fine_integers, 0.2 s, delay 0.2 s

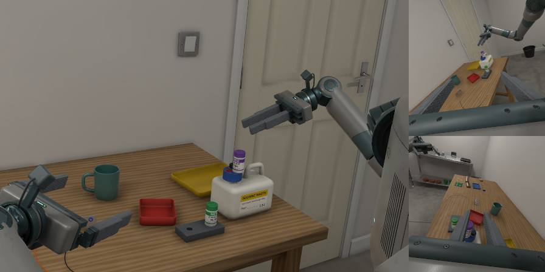R 374 -628 1062, 81 45 -36, 51 -86 8, 36. L 621 -4 1096, -24 -95 -22, -92 29 -25, 128. Camera 349 800 1517, 10 -94 -33, -99 -13 7
37424,-62750,106233,-23106,-7029,-16120,3599,62093,-445,109565,9833,-16676,11033,12800

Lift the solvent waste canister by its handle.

30673,-67631,100077,-25244,-11189,-13597,3599,62115,-488,109575,9826,-16678,11045,12800
